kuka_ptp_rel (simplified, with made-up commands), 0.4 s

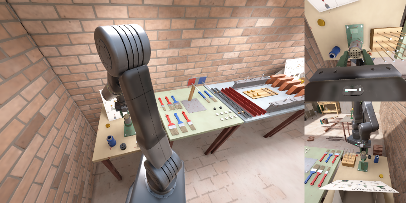R joints -53 29 100 0 51 27, 359 292 209, -1 0 -100, 43 -90 0, 44. Torso joints 487. Base. Camera -87 17 768, 74 14 -66, 19 -98 0

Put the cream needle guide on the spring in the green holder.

PTP_REL {A1 0.03, A2 0.42, A3 0.17, A4 -0.02, A5 -0.54, A6 -0.02}
GRIP(55.9)
